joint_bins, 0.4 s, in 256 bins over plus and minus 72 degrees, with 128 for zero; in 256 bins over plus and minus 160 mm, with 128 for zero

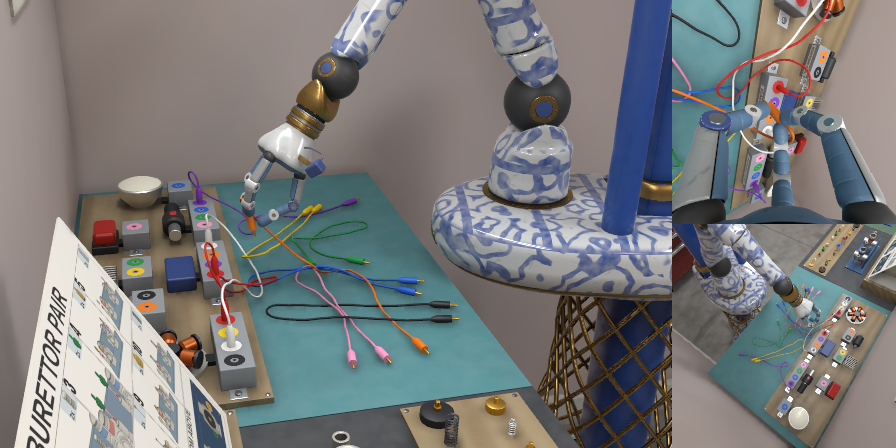R joints -2 20 19 125 51 0 -36, 535 193 965, 53 29 -80, 84 -2 55, 13, tips 0 -27 146, 7 -1 142, -10 1 143. Torso joints 538. Base. Camera 351 1390 1476, 4 -91 -41, -100 -4 1

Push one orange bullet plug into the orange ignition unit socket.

144 150 142 120 108 100 112 0 128 128 128 128 128 128 128 128 128 128 128 128 128
